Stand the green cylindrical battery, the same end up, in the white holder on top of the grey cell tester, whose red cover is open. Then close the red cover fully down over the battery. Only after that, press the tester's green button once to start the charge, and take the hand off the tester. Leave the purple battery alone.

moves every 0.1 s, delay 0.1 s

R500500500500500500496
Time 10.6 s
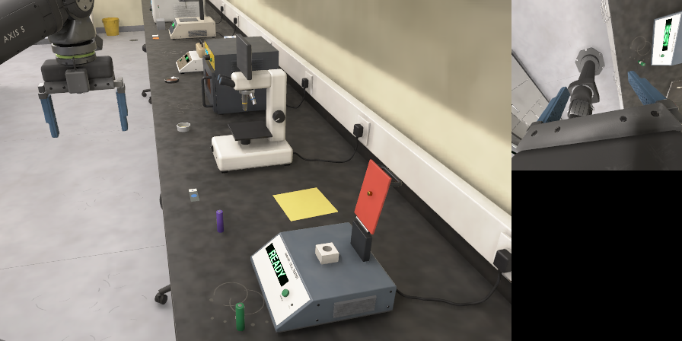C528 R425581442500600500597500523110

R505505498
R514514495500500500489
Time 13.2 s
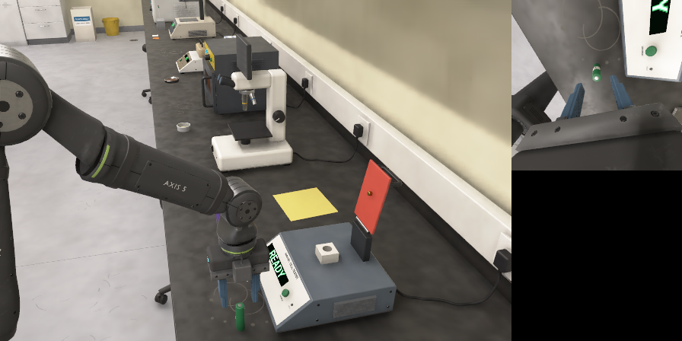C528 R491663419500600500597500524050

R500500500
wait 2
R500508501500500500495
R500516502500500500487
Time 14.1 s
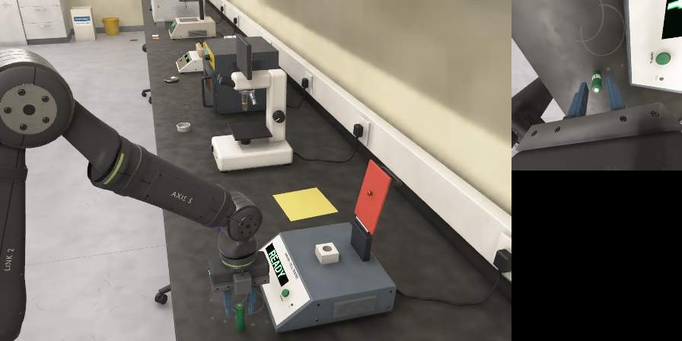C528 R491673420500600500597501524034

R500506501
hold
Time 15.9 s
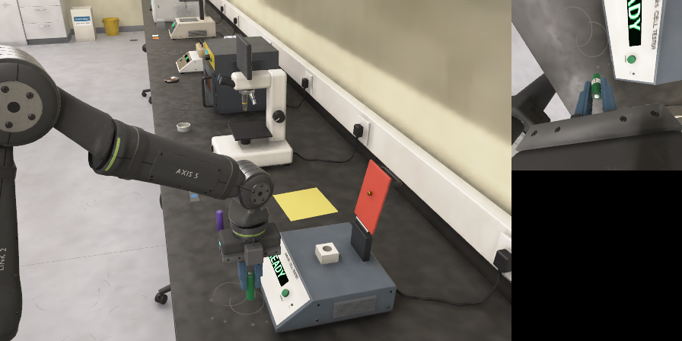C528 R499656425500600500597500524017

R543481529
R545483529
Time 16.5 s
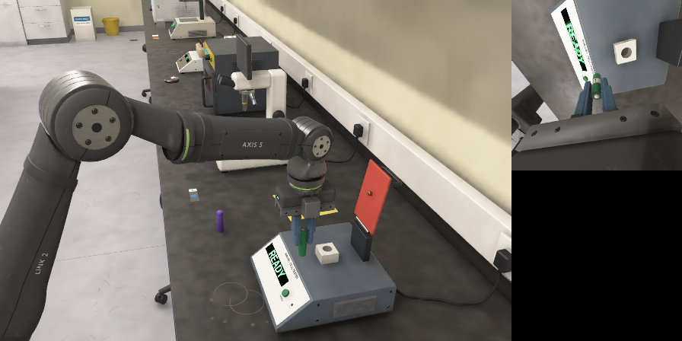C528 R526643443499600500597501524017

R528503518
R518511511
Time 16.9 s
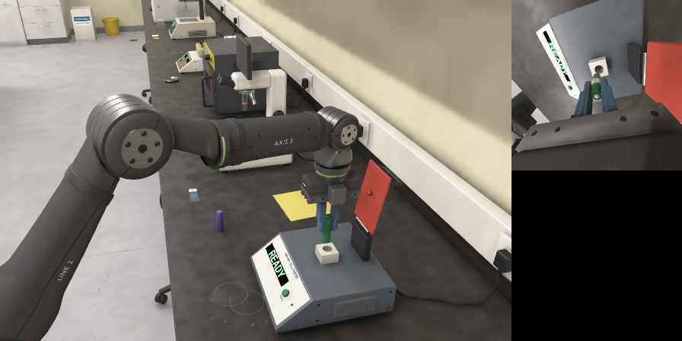C528 R538643451499600500597501524017

hold
hold
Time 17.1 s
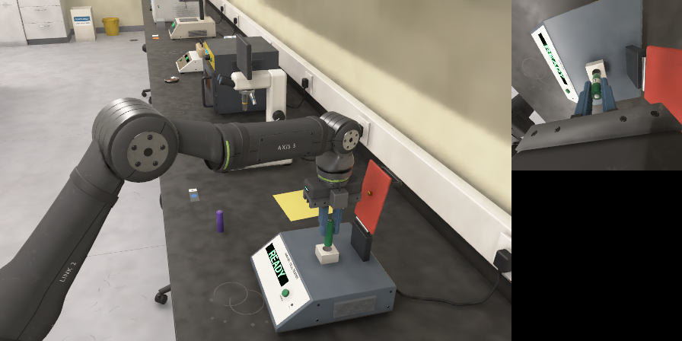C528 R539646452499600500597501524017

R500500500
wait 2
R500502500
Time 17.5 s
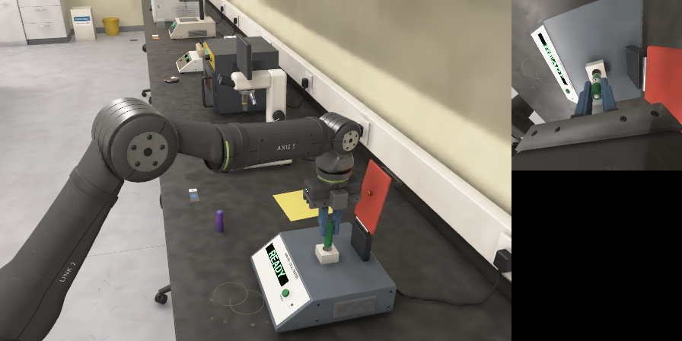C528 R539646452500600500597500524017

R500504501
R500505502
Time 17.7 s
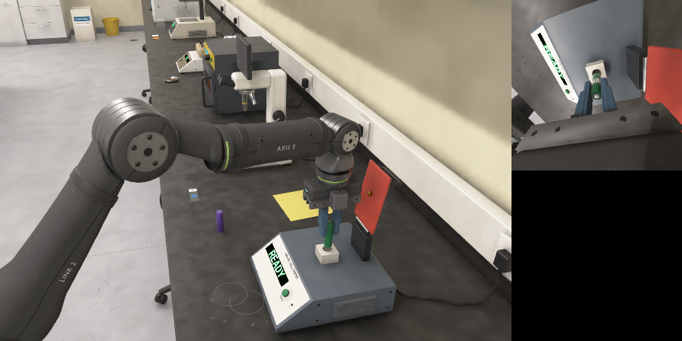C528 R539646452500600500597500524017

R500505501
R500506500
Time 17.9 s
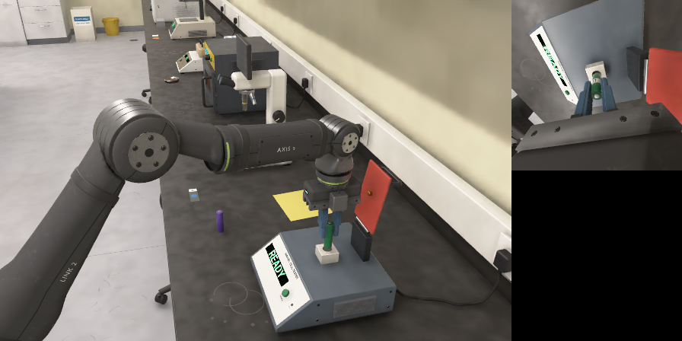C528 R539647453500600500597500524017

R500506500
R500506500
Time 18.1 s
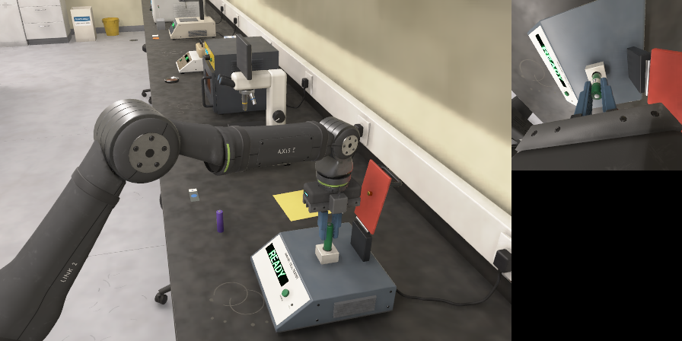C528 R539649452500600500597500524017

R500505500
R500505500
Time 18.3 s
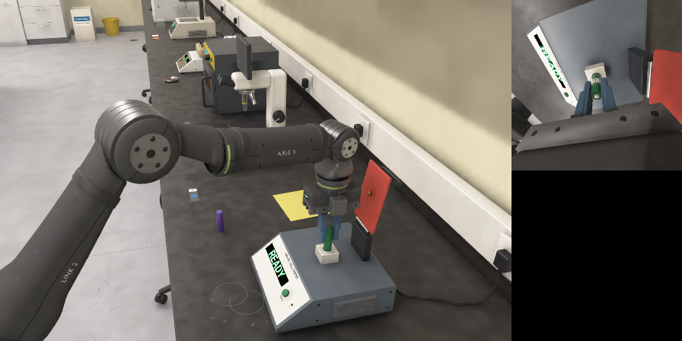C528 R539650452500600500597500524017

R500506500
R500506500
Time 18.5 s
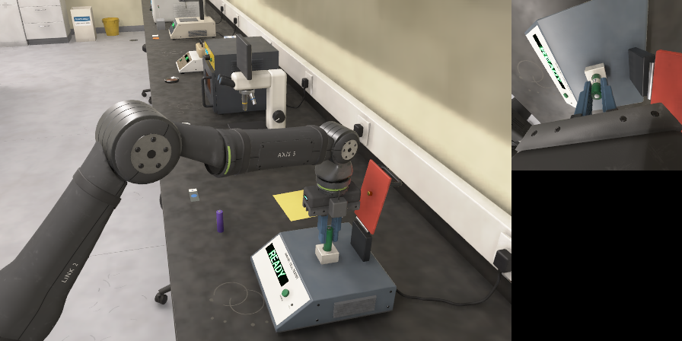C528 R539651452500600500597500524017

R500506500
R500505500
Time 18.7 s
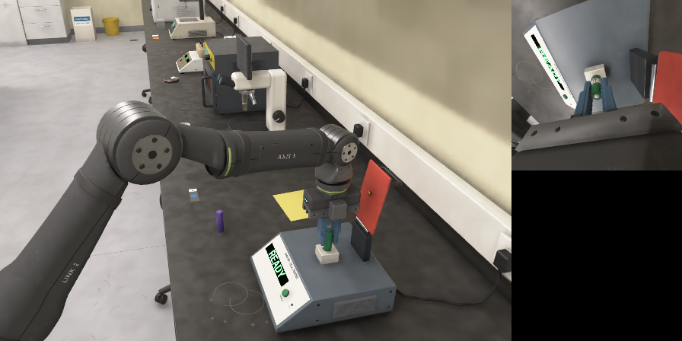C528 R539652452500600500597500524017

R500506500
R500504500
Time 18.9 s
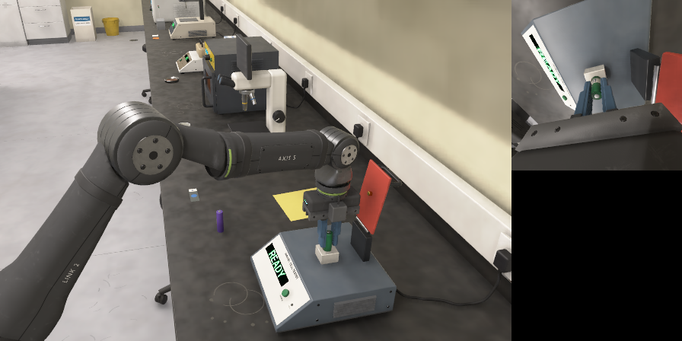C528 R539654452500600500597500524017

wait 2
R500502500500500500512
hold
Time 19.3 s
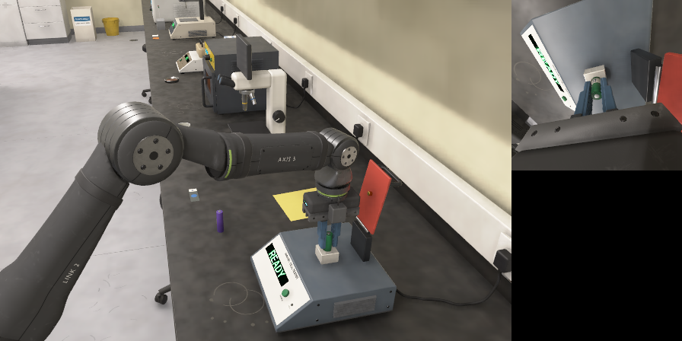C528 R539654452500600500597500524017

hold
hold
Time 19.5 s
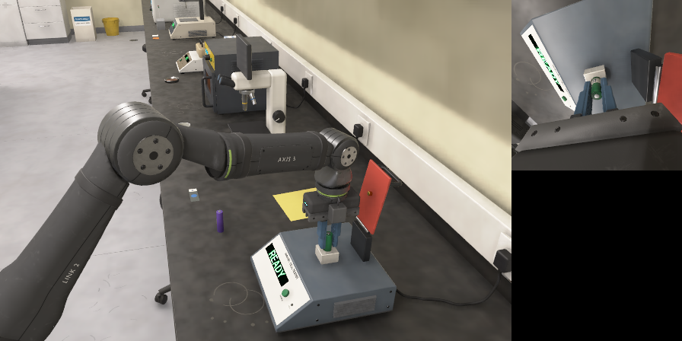C528 R539654452500600500597500524027

hold
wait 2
R500486500
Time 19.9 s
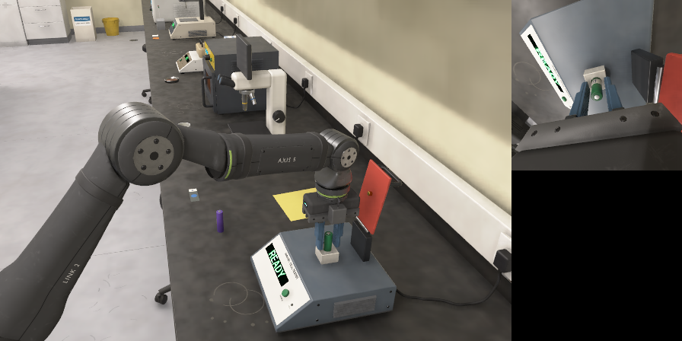C528 R539655452500600500597500524029

R500471500500500499500
R501456501501500495500
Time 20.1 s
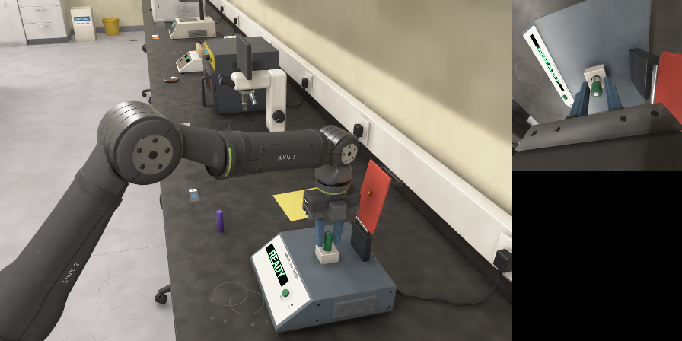C528 R539651452500600500597500524029

R504450501502500491495
R509443502503500487500
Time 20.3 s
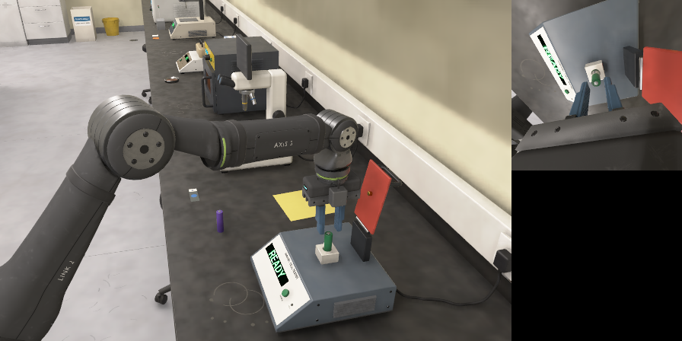C528 R540641453504600501597496524029

R516445503504501485493
R523447505504500483500
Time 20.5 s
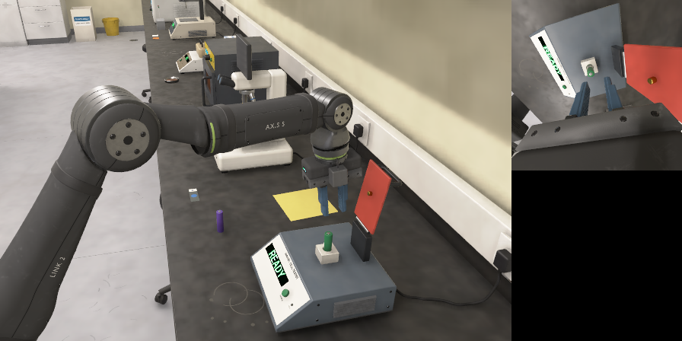C528 R542629453514599504596485523029

R529451506504500483493
R534456508504500484500
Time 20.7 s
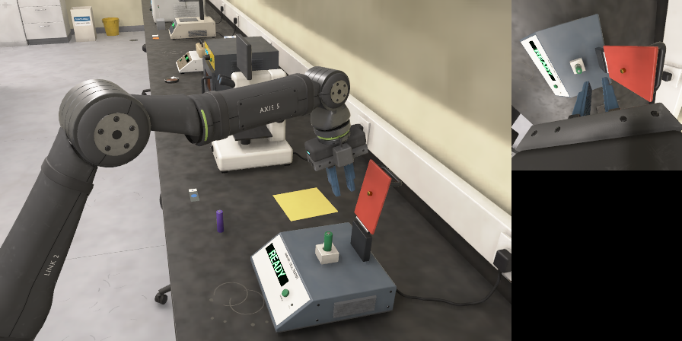C528 R548618454527596507593472523018

R538462509503500485500
R542474510502500490500
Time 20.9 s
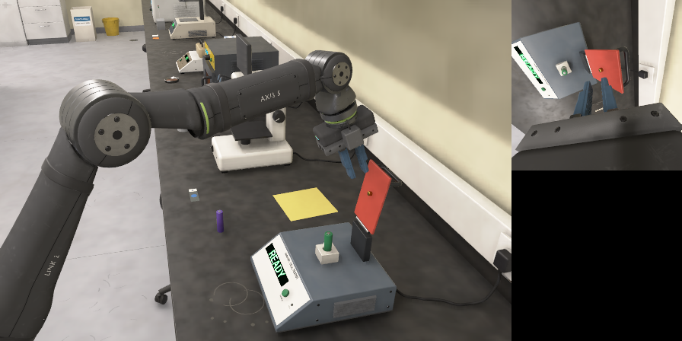C528 R555609456537592509590462522018

R542487510
R533502507
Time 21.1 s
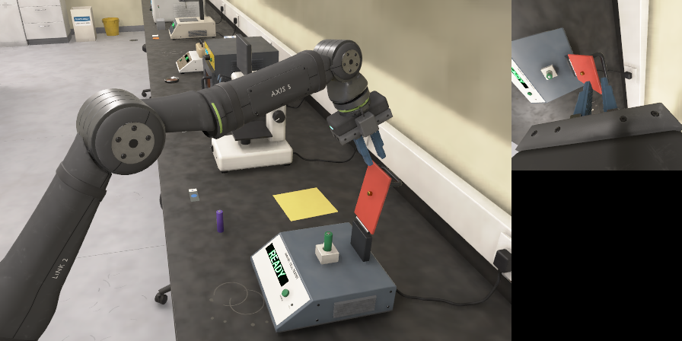C528 R564604458543590510587456521018

R521509505
R509514502
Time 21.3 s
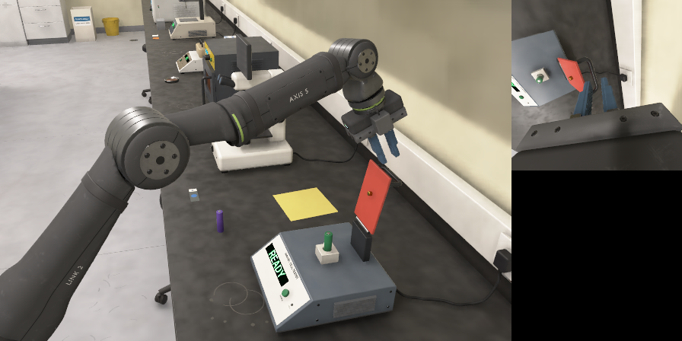C528 R570605460543590510587456521018

R499515500
R490508498
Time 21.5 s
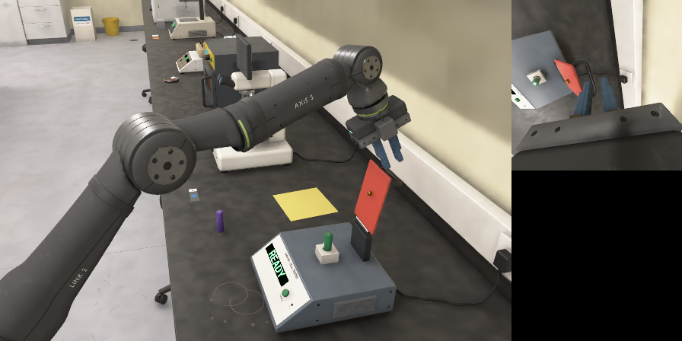C528 R571608460543590510587456521018

R485503497
R483501496
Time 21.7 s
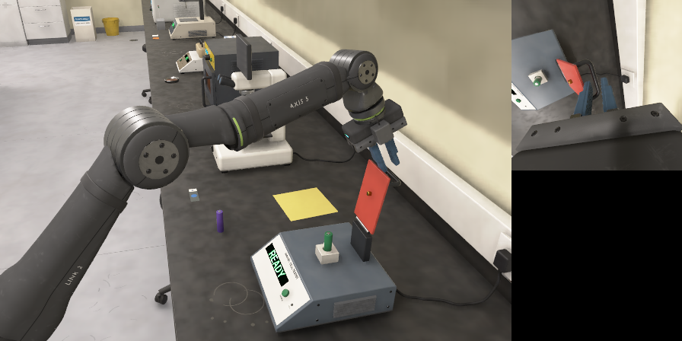C528 R569609460543590510587456521018

R483501496
R484501497
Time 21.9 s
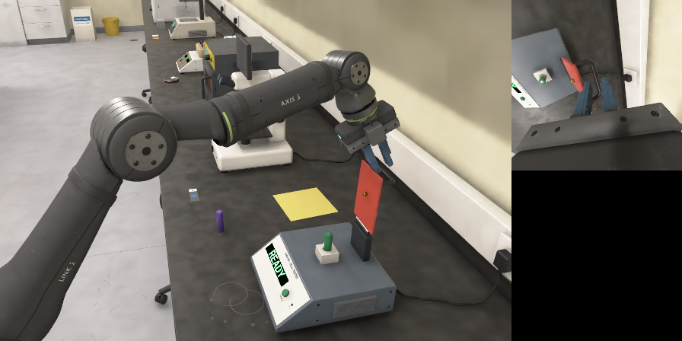C528 R565609459543590510587456521018

R485501497
R487502497
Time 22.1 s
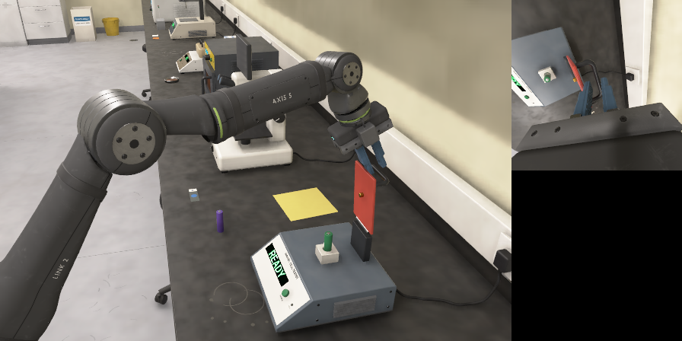C528 R562609458543590510587456521018

R487502497
R487502497
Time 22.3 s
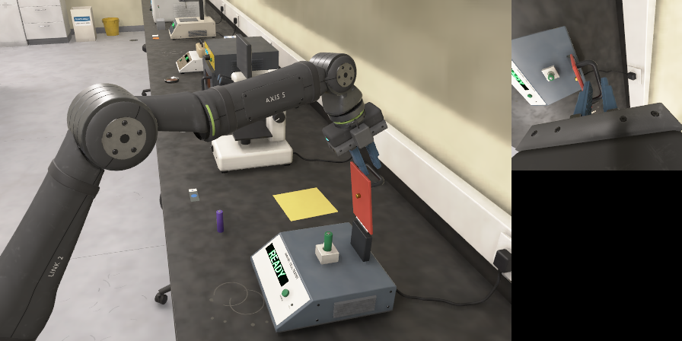C528 R559610457543590510587456521018

R488502497
R493501498
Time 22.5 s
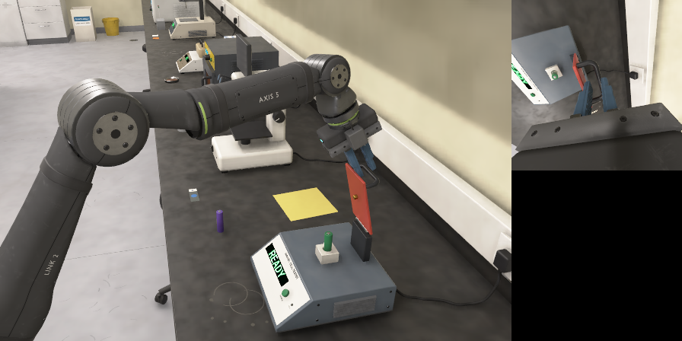C528 R556610457543590510587456521018

hold
hold
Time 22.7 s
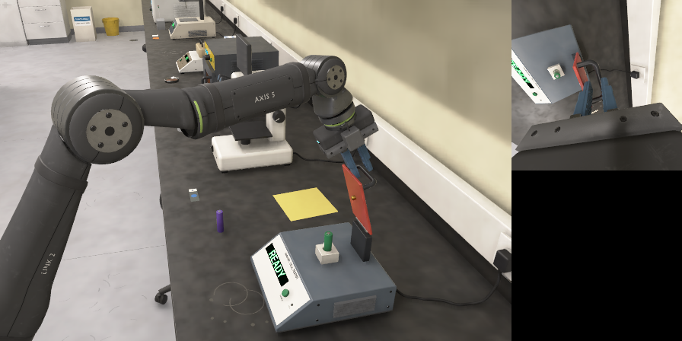C528 R555610456543590510587456521018

hold
R505502501
R510504502
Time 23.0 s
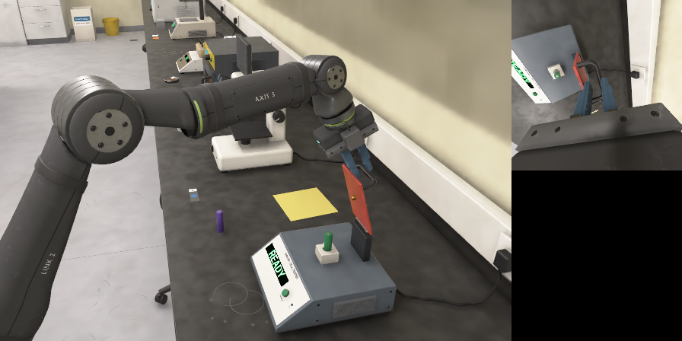C528 R555610456543590510587456521018

R510508502
R507509502
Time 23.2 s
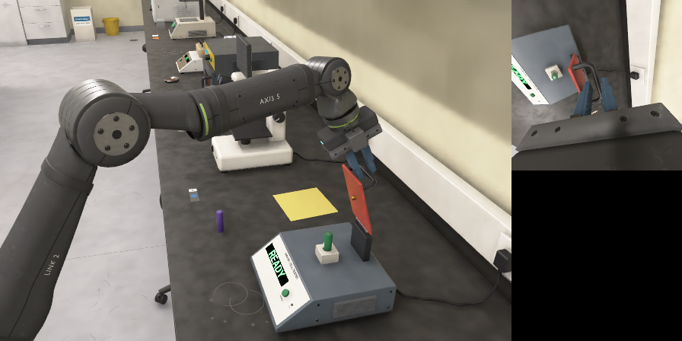C528 R558612457543590510587456521018

R503507501
hold
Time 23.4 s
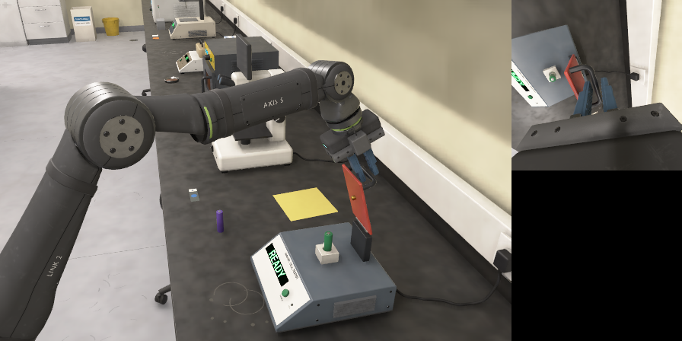C528 R559614457543590510587456521018

R500500500
R500500500500500500489
